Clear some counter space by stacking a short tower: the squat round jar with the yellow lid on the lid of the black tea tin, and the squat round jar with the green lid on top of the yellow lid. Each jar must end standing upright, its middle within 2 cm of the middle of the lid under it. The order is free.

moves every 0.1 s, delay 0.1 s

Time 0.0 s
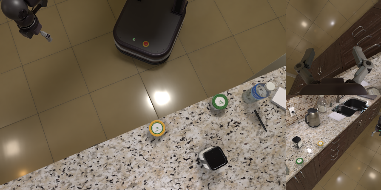C578 R403718352500600500593500463070e418669372

hold
R504500498500502498500
R510500494500505496500
R517499489500508493500
R523499485500512490500
R526498483500514488500
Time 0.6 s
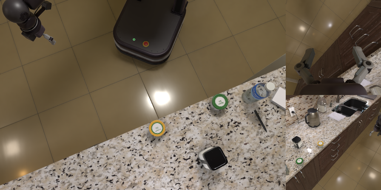C578 R410717347510600499587491452070e420669368

R528497483500514487500
R528496483500514487500
R527494483500514487500
R527493483500514488500
R528493482499514488500
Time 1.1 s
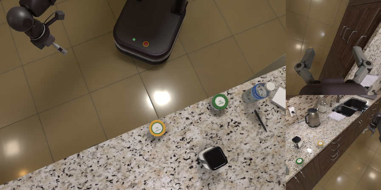C578 R426715338532595494567473431070e423669362

R528492482499514487500
R527491483500514487500
R527491483500514488500
R527490482499514488500
R527489482499514487500
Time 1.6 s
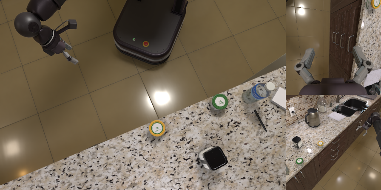C578 R441710329549585482539460417070e429669359

R527488483500514487500
R527488483500514487500
R527487483500514487500
R527487482499514488500
R527487482499514488500
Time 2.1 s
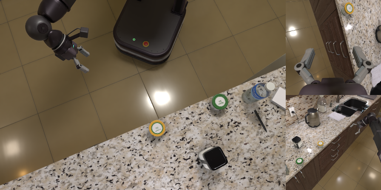C578 R456704319562572468505455411070e437669357

R527486482500514488500
R527486483500514487500
R527486483499514487500
R526486482499514488500
R526485482500514488500
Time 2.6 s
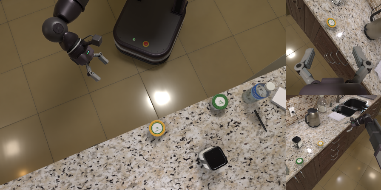C578 R471697309566557450472458414070e448669357

R526486482500514487500
R527486483499514487500
R526486483499514488500
R526486483500514488500
R526486482500514488500
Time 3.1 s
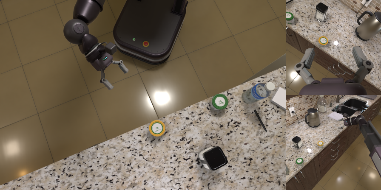C578 R485689300562542433441468426070e463669356

R526486482500514488500
R527487483499514488500
R527488483499514488500
R526489483500514487500
R525490482500514487500
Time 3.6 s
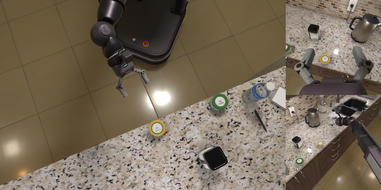C578 R500683290550529419418485444070e480669355

R525490483499514488500
R523492485499513490500
R518494489499510492500
R510496493499506495500
hold
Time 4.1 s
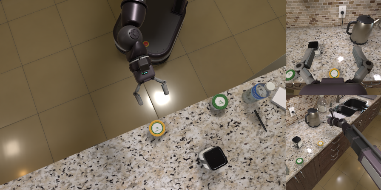C578 R510679283537521409407499462070e494669353

R500500500500500499500
R500500500
hold
R500501500
R500504500e500504500
R500508500e500508500
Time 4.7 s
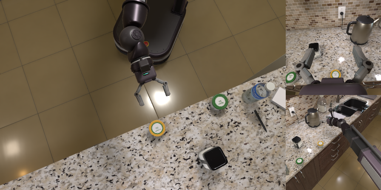C578 R510680283537521409407500463070e494670352

R500512500e500512500
R500516500e500516500
R500519500e500519500
R500523500e500521500
R500526500e500522500
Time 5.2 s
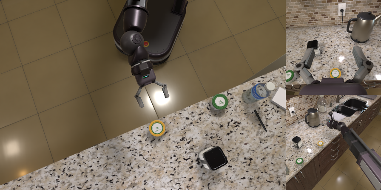C578 R510689283537521409407500462070e494679352

R500528500e500522499
R500527500e500522500
R500526500e500522500
R500524500e500522500
R500525500e500522500
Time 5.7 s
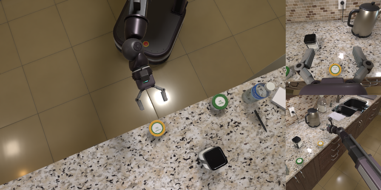C578 R510702283537522410407500462070e494691352

R500525500e500522500
R500525500e500522500
R500525500e500522500
R500525500e500522500
R500525500e500522500
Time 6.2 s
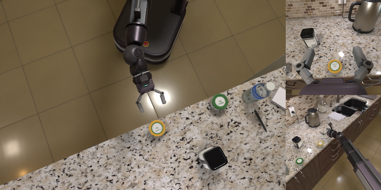C578 R510715283537523410407500462070e494704352

R500525500e500522500
R500525500e500522500
R500526500e500522500
R500525500e500522500
R500525500e500522500
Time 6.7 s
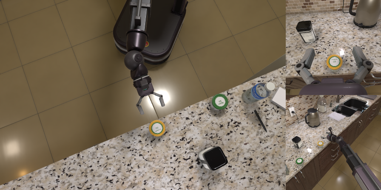C578 R511727283537523410407500462070e494716352

R500525500e500522500
R500524500e500522500
R500525500e500522500
R500526500e500522499
R500525500e500522499
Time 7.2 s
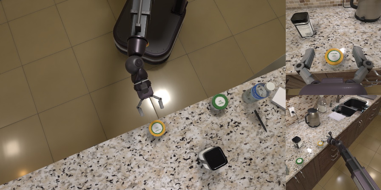C578 R511740283537523410407500462070e494729352

R500524500e500522500
R500525500e500522499
R499526500e500522499
R500525499e500522499
R500523499e500522500
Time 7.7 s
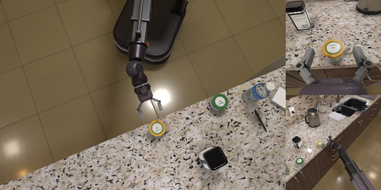C578 R510752283537523410407500462070e494741352

R500520500e500522501
R500515501e500518501
R500510500e500511501
R500505500e500506500
hold
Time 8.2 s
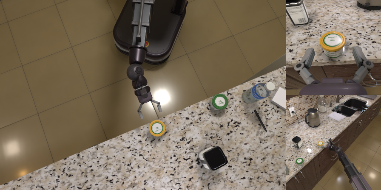C578 R511759283537521409407500462070e494749352

hold
R501507498504500502500
R502515495509500503500
R504523492513500505500
R505528490516500507500
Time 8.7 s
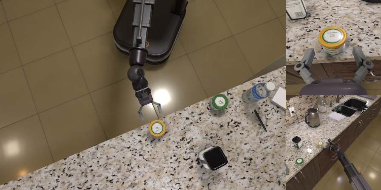C578 R512765281536533412407500462070e496749349

R506527486516500506500
R507522483513500505500
R507513483508500503500
R507505484
R506501485
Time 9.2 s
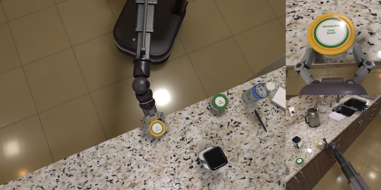C578 R515774273533551421407500462070e500749337

R505500486
R503500492
hold
hold
R501500500500500500487
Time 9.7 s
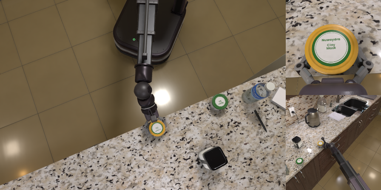C578 R517774269533551421407500462070e501749333

hold
R500500500
hold
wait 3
R500500500500500500490
hold
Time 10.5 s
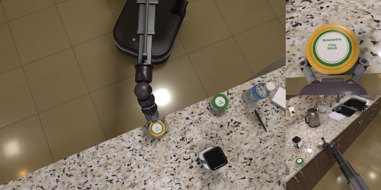C578 R517774269533551421407500462061e501749333

hold
hold
hold
R500498500
R500493500e500493500
R500486500e500486500
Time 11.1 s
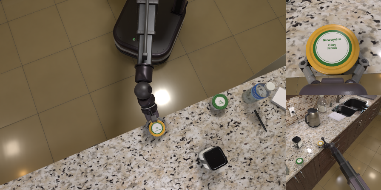C578 R517774269533551421407500462061e501748333

R500478500e500481501
R500472500e500478502
R500471500e500478502
R499473500e500478502
R499474500e500478501
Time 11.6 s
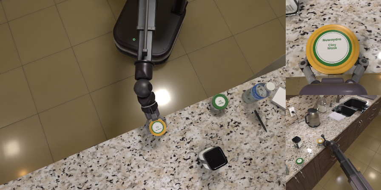C578 R517762269533550420407500462061e501736333

R500474500e500478501
R500474501e501478501
R500474501e501478501
R500476500e501478500
R500480500e501478498
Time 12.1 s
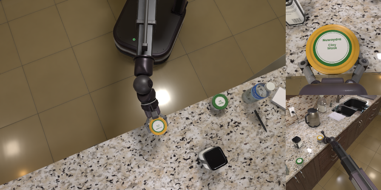C578 R517749269533550420407500462061e501724334

R500488500e501485498
R500496500
hold
hold
hold
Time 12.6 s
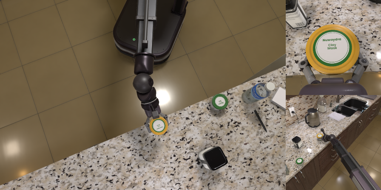C578 R517745269533551421407500462061e501720333

R510496495498500500500
R521493488496499499500
R533493481496498498500
R541493477496498498500
R547494475497497499500
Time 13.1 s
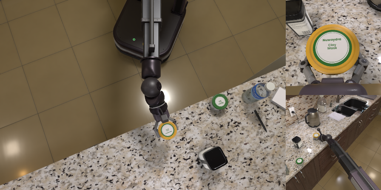C578 R530743262535546418408500460061e512720327

R548496475498497499500
R546497474499497499500
R546498474499497500500
R547500475500496500500
R546502476502497501500
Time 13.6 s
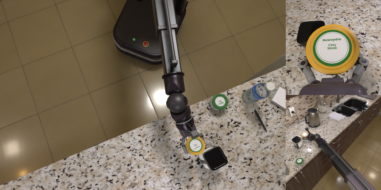C578 R556742248540544420411500455061e532720312

R542504477503498501500
R536505480504498502500
R523505487503498502500
R511504494502499501500
R504504499502500501500
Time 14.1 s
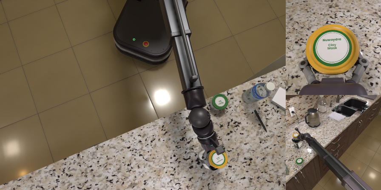C578 R572744239542549424412500452061e546720301

R502503500502500501500
hold
hold
R500500500
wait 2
R500501500501500500500
hold
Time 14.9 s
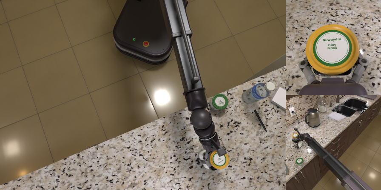C578 R573745239541551425412500452061e547720300

R500500500500500500500
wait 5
R500501500500500501510
hold
hold
hold
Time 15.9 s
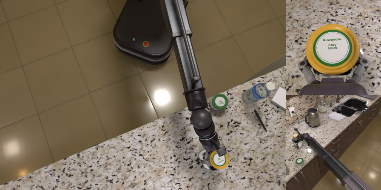C578 R573746239541552425412500452069e547720300

R499500503
R495500509
R491500516
R488500522
R489498528499500499500
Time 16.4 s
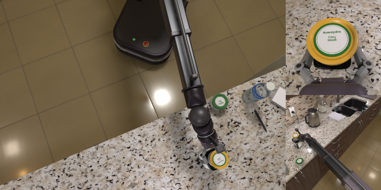C578 R570746244541552425412500452070e544720306

R493493538496498497500
R497488547493497496500
R501484551491497495500
R505483551490496494500
R508483551491496494500
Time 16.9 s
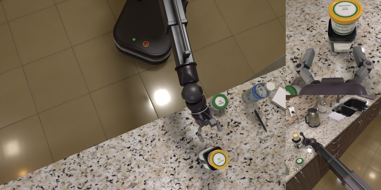C578 R568740267547541422414500449070e539720333

R510483551491496494500
R512484551492496495500
R512486551493496496500
R512490551495497496500
R512493548497497497500
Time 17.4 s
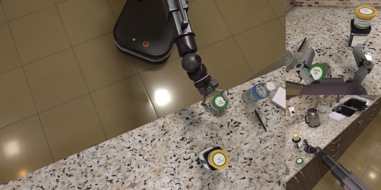C578 R574732295556524420418500443070e540720361

R511496539
R507499526
R503500512
R501500503
hold
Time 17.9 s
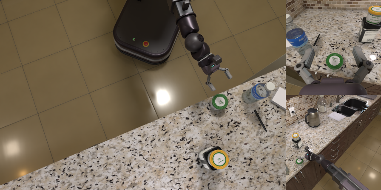C578 R577731311558522421419500441070e542720373

hold
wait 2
R500502500
R500508500e499508500
R500516500e499516500
R500523500e500521499
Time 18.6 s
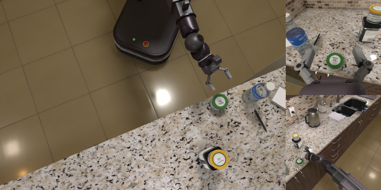C578 R578733311558522421419501441070e542724373

R500527500e500522499
R500528500e500522499
R499527499e500522499
R499525499498500499500e500522499
R500525500e500522500
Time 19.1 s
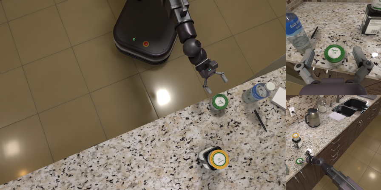C578 R577747310557524422419500441070e542736372

R500525500e500522500
R500524500e500522500
R500523500e500522500
R500519500e499522501
R500512500e499515500
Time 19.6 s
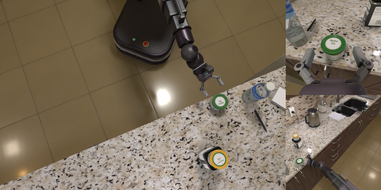C578 R578758310558523421419500441070e542749373

hold
hold
R501506499503500503500
R502515497507500505500
R504522495511500507500
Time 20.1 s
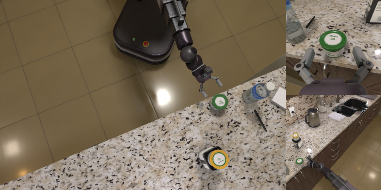C578 R578762310557526422419500441070e542750372

R506526493514500509500
R509525489513500509500
R510520486510500508500
R511512485506500505500
R510504486
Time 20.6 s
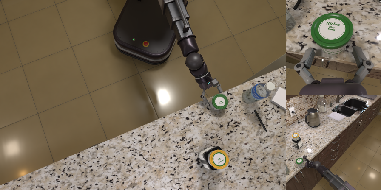C578 R582774305552549430419500441070e549750362

R509501487
R508500489
R505500493
hold
hold
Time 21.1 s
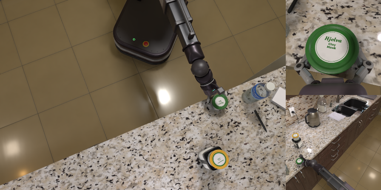C578 R586774299551550430419500441070e552750357

R500500501500500500487
R500500500
hold
hold
R500500500500500500492
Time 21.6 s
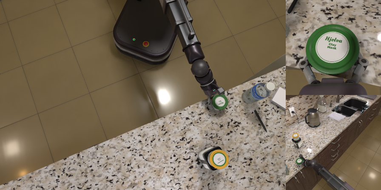C578 R586774299551550430419500441061e552750357

hold
R500500500500500500492
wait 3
R500498500
R500494500e500495500
R500488500e500489500
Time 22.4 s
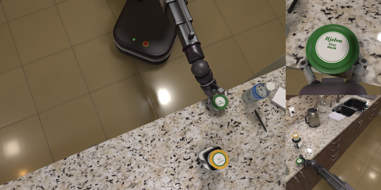C578 R586774299551550430419500441060e552749357

R500482500e500483500
R500476500e499479501
R500471500e499478502
R500471500e498478502
R499472500e499478501
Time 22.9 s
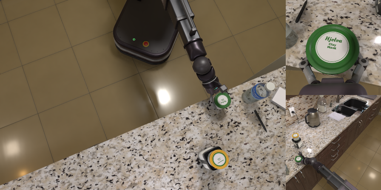C578 R586763299552548429419500441060e552738357

R499474500e499478501
R500474500e500478501
R500474500e500478500
R500474500e500478501
R500475500e500478500
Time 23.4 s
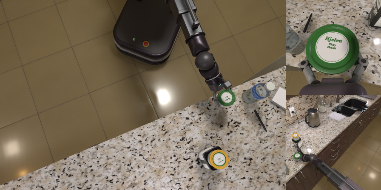C578 R586750299552548429419500441060e552725357

R500474500e500478501
R500475501e500478501
R500474501e499478501
R500475500e500478500
R500478500e500478499
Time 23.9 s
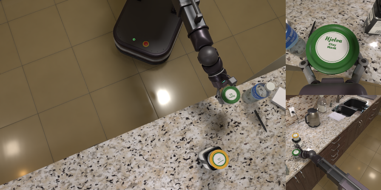C578 R586738299552548429419500441060e552713357

R500484500e500482499
R500491500e500490499
hold
hold
hold
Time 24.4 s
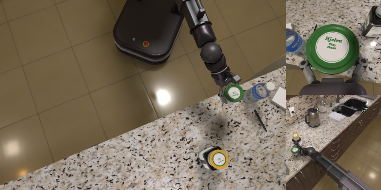C578 R586732299551550430419500441060e552708357

hold
R497496489498500498500
R494493477496500497500
R491493463496500497500
R489494453497501498500
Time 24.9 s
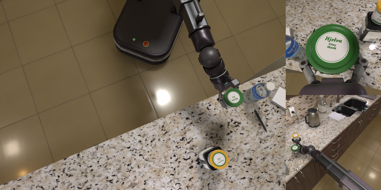C578 R584730290553546428419500441060e550708349

R488495448497501498500
R488496447
R488498448499501499500
R487499449
R488501449500501501500
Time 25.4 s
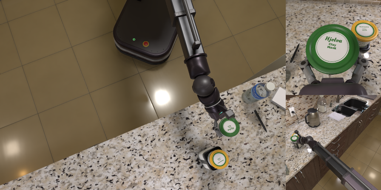C578 R578728261553542426419501442060e546708322

R488503450501501501500
R489505455502501502500
R491506464503501502500
R494505477503500502500
R497504489502500501500
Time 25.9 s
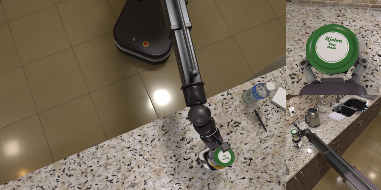C578 R573731240551548428418500443060e543708299

R499503497502500501500
R500503499502500502500
hold
hold
hold
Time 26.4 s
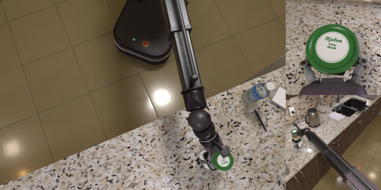C578 R573732239550550429418500443060e543708298

R500500500500500500510
hold
hold
hold
R497500504
R492500511
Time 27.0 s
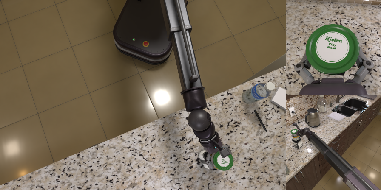C578 R573732239550550429418500443070e543708298

R488500518
R485499522499500499500
R481494527496500497500
R477485533492500494500
R476481535491500494500
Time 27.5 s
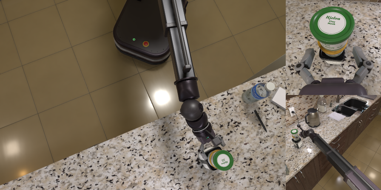C578 R564730250551546427418500443070e533708313

R480486529493500496500
R488493518496500497500
R495498507
hold
hold
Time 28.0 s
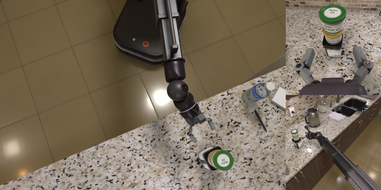C578 R557725261554536423418500443070e527708323

hold
hold
hold
hold
hold
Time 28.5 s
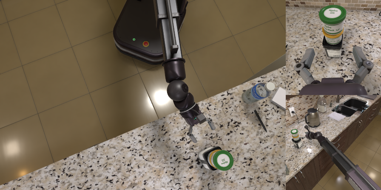C578 R557725261554536423418500443070e527708323

hold
hold
hold
hold
hold
